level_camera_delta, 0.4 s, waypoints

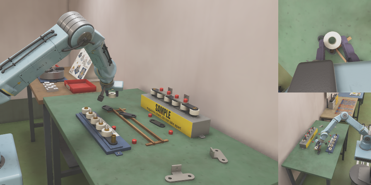R -138 371 1239, 2 79 61, 100 -1 -2, 38. Base. Camera 454, 1 28 96, 100 -5 0

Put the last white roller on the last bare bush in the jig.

R518487354500478500462 B500500500
